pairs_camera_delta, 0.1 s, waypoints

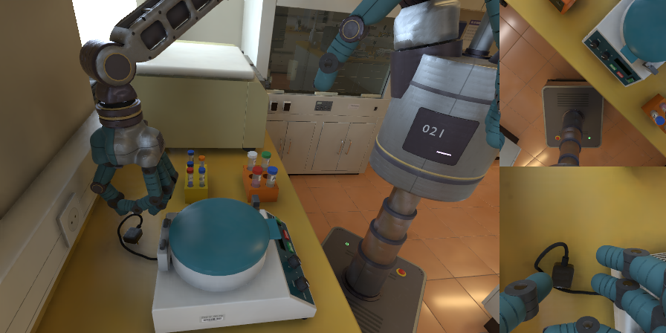R -270 100 698, -2 84 54, 100 0 4, 47, tips 0 -52 232, 37 28 234, 0 23 235, -37 -29 185. L 219 -103 391, -9 84 53, -80 -38 46, 202, tips 0 120 232, 37 -117 234, 0 -117 234, -37 -117 234. Camera 596, 9 -84 -53

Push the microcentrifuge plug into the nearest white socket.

R: position x=-15 y=+36 z=+1 rotation rx=-0.2 ry=+0.2 rz=-0.1 grip=-1 thumb thumb_x=+0 thumb_y=+1 thumb_z=+0 index index_x=+0 index_y=+0 index_z=+0 middle middle_x=+0 middle_y=+0 middle_z=+0 ring ring_x=+0 ring_y=+0 ring_z=+1 | L: position x=-1 y=+0 z=-1 rotation rx=+0.1 ry=+0.0 rz=+0.0
